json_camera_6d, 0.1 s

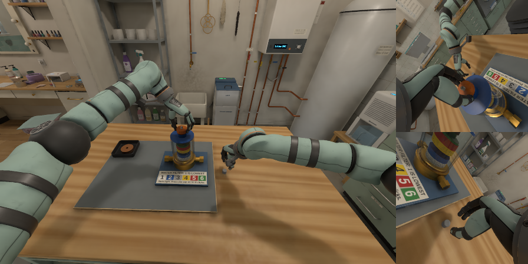R 118 125 590, 0 81 58, -32 -55 77, 29, tips 13 18 104, 18 60 105, 3 61 105. L -60 -12 542, 1 81 58, -97 -13 20, 30, tips 14 -19 104, 17 -62 105, 3 -61 105. Base. Head 1 28. Camera 498, 0 -81 -58
{"right": {"position": [0.118, 0.125, 0.590], "rotation": [-0.947, 0.190, -0.259, -0.321, -0.551, 0.770], "gripper": 0.029, "thumb": [0.013, 0.018, 0.104], "index": [0.018, 0.060, 0.105], "middle": [0.003, 0.061, 0.105]}, "left": {"position": [-0.060, -0.012, 0.542], "rotation": [-0.237, 0.567, -0.789, -0.971, -0.133, 0.196], "gripper": 0.030, "thumb": [0.014, -0.019, 0.104], "index": [0.017, -0.062, 0.105], "middle": [0.003, -0.061, 0.105]}, "base": [0.000, 0.000, 0.000], "head": [0.024, 0.495]}

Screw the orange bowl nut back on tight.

{"right": {"position": [0.118, 0.125, 0.590], "rotation": [-0.947, 0.189, -0.260, -0.321, -0.551, 0.770], "gripper": 0.030, "thumb": [0.013, 0.018, 0.104], "index": [0.018, 0.060, 0.105], "middle": [0.003, 0.060, 0.105]}, "left": {"position": [-0.060, -0.012, 0.542], "rotation": [-0.394, 0.534, -0.748, -0.919, -0.232, 0.319], "gripper": 0.014, "thumb": [0.016, -0.045, 0.095], "index": [0.016, -0.042, 0.099], "middle": [0.004, -0.052, 0.102]}, "base": [0.000, 0.000, 0.000], "head": [0.025, 0.495]}
